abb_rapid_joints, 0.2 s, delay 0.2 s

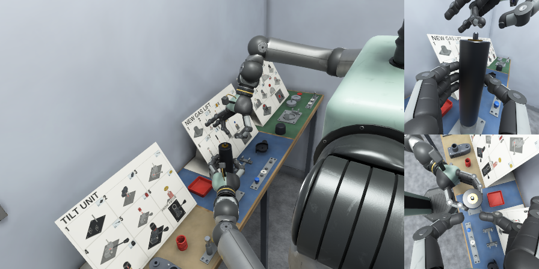R joints 51 58 -42 110 -84 5 143, 499 -214 288, 9 52 -85, 99 -17 0, 25, tips 0 -22 129, 23 102 129, 0 20 131, -23 102 129. L joints 2 5 -34 90 -25 3 94, 505 -175 196, 51 -86 1, -86 -51 0, 42, tips 0 31 144, 23 -29 146, 0 -29 146, -23 -29 146. Torso joints 826. Base. Camera 71 464 828, 53 -65 -54, -81 -57 -12
T_ROB_R: MoveAbsJ [51.2,58.3,-42.0,109.6,-83.7,5.2,143.2], vmax, fine, tool0;
T_ROB_R: g_MoveTo 24.9;
T_ROB_R: Set_thumb [0.0,-22.1,129.5];
T_ROB_R: Set_index [23.0,102.4,129.1];
T_ROB_R: Set_middle [0.0,20.5,130.7];
T_ROB_R: Set_ring [-23.0,102.4,129.1];
T_ROB_L: MoveAbsJ [2.1,4.8,-33.9,90.2,-25.2,3.4,94.0], vmax, fine, tool0;
T_ROB_L: g_MoveTo 42.4;
T_ROB_L: Set_thumb [0.0,30.8,144.1];
T_ROB_L: Set_index [23.0,-28.9,146.3];
T_ROB_L: Set_middle [0.0,-29.3,146.5];
T_ROB_L: Set_ring [-23.0,-29.1,146.1];
Set_torso [825.7];
Set_base [0.0,0.0,0.0];

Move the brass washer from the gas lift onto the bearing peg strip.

T_ROB_R: MoveAbsJ [64.4,53.3,-58.4,109.2,-82.1,1.5,150.4], vmax, fine, tool0;
T_ROB_R: g_MoveTo 25.2;
T_ROB_R: Set_thumb [0.0,-22.3,129.7];
T_ROB_R: Set_index [23.0,103.1,128.2];
T_ROB_R: Set_middle [0.0,20.9,130.9];
T_ROB_R: Set_ring [-23.0,103.2,128.2];
T_ROB_L: MoveAbsJ [2.1,4.8,-34.0,90.0,-25.1,3.3,93.8], vmax, fine, tool0;
T_ROB_L: g_MoveTo 27.6;
T_ROB_L: Set_thumb [0.0,-10.1,124.3];
T_ROB_L: Set_index [23.0,-3.0,137.4];
T_ROB_L: Set_middle [0.0,-5.3,139.4];
T_ROB_L: Set_ring [-23.0,-4.1,138.1];
Set_base [0.0,-0.1,0.0];
